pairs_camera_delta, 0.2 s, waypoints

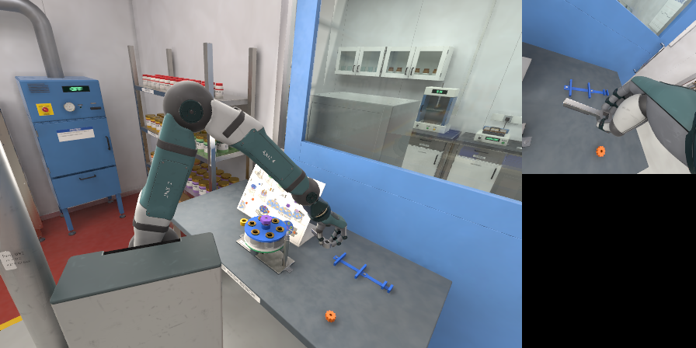R 213 214 798, -7 86 51, 99 -2 17, 20, tips 15 28 124, 22 62 126, 4 63 125. Base. Camera 729, 5 -91 -40

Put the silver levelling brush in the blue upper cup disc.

position x=-17 y=-10 z=+15 rotation rx=+0.1 ry=-2.3 rz=-1.0 grip=-15 thumb thumb_x=+4 thumb_y=+26 thumb_z=-10 index index_x=-1 index_y=-19 index_z=-7 middle middle_x=+1 middle_y=-8 middle_z=-3 | base forward=+0 left=+0 turn_left=+0.0
